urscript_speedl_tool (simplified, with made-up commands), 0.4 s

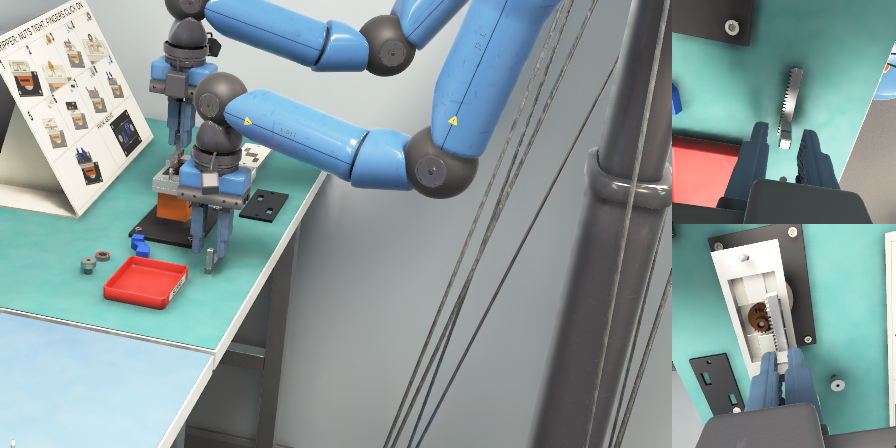R -187 542 1547, 0 100 0, -98 0 18, 8. L -111 637 1359, 0 100 0, 98 0 -18, 26. Base. Camera 1541, 5 39 92, 99 -12 0

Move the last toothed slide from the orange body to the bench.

right: speedl(in_tool([-0.165, -0.060, -0.066, -0.07, 0.03, 0.01]), a=5)
right: rq_move(255)
left: speedl(in_tool([0.076, -0.051, -0.161, 0.00, 0.00, 0.00]), a=5)
left: rq_move(184)
set_base([0.000, 0.000, 0.000])
